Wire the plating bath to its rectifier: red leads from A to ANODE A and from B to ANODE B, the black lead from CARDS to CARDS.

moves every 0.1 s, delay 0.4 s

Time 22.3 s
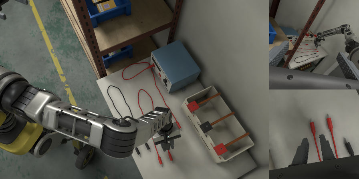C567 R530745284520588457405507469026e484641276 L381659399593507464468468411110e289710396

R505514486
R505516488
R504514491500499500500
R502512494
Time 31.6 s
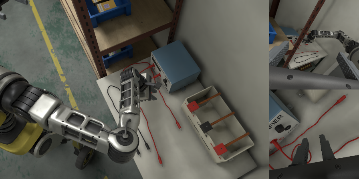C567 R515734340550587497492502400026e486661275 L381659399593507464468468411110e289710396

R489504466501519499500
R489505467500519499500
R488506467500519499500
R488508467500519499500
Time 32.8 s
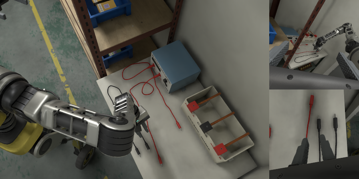C567 R503742298535586462420506441026e483636277 L381659399593507464468468411110e289710396

R500500500500500500500
hold
hold
R502501498
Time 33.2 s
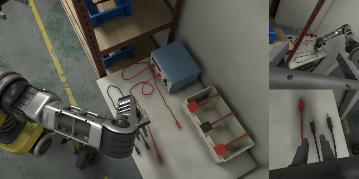C567 R502745295529586458412507454026e484640276 L381659399593507464468468411110e289710396

R504504494
R507508489
R508511486
R508513486499500500500
R508515488
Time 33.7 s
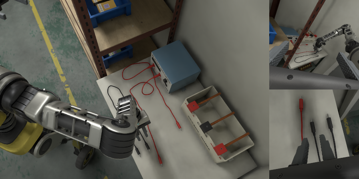C567 R502745295529586458412507453026e484640276 L381659399593507464468468411110e289710396

R506514491
R504512494
R502509496
R501506498
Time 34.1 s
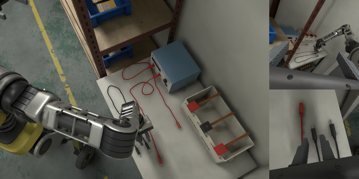C567 R506750290529585457412507453026e484641276 L381659399593507464468468411110e289710396

hold
hold
R500500500500500500474
hold
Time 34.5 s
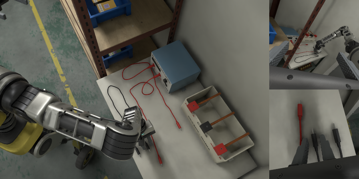C567 R508755287529585457412507453026e485645275 L381659399593507464468468411110e289710396

hold
hold
hold
hold
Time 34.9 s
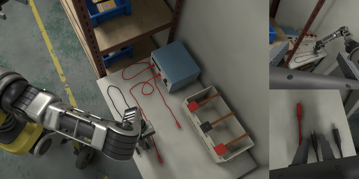C567 R508756287529585457412507453021e485646275 L381659399593507464468468411110e289710396

R500494502
R501486505500499500500
R503476511500495500500
R506470516500491500500
R509467519499486500500e494470506
R511467522499483500500e493471507
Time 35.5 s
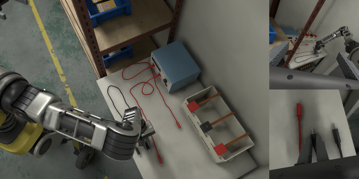C567 R508755287529585457412507453011e485645275 L381659399593507464468468411110e289710396

R512468524499482501500e492474506
R513469526499482501500e492477504
R513471528499481500500e492480504
R513473530499481500500e493483504
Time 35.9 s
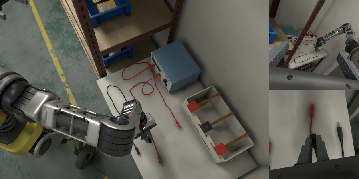C567 R510743293535585461419507442011e483635277 L381659399593507464468468411110e289710396

R512475532499482500500e495488504
R512477533500482500500e496490504
R510482536500482500500e499495505
R509486538499481500500e503501506
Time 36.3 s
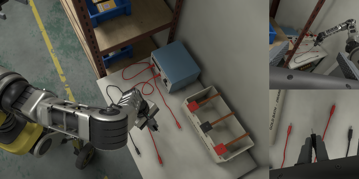C567 R515729305544585470438505422011e480625279 L381659399593507464468468411110e289710396

R506495540499481501500e507508507
R503504541500482500500e511515509
R499514538500482500500
R496522534499481500500
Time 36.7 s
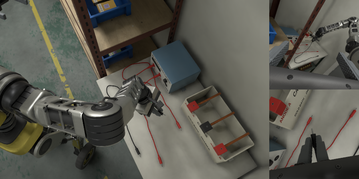C567 R520719319550585482461504408011e478620281 L381659399593507464468468411110e289710396

R494528530500481500500
R493532526500482500500e512527509
R493535522500481501500e510524512
R494536519499481501500e508520514
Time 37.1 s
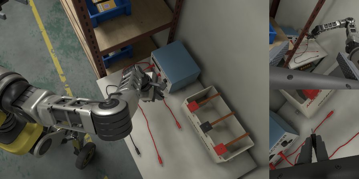C567 R521720336553585495488502401011e482627285 L381659399593507464468468411110e289710396

R498532516500482500500e506516513
R500525513500482500500
R502516509500484501500
R504509506500488501500
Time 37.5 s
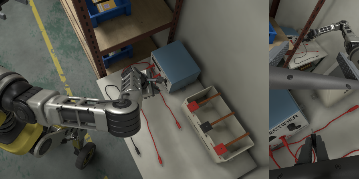C567 R518734348552585509516501401011e488638290 L381659399593507464468468411110e288710396

R503504503500493500500
hold
hold
hold
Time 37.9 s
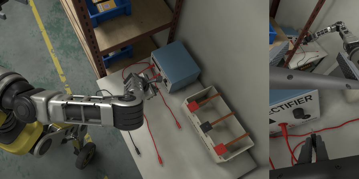C567 R518745354547585522541500409011e489643294 L381659399593507464468468411110e289710396

hold
hold
hold
hold
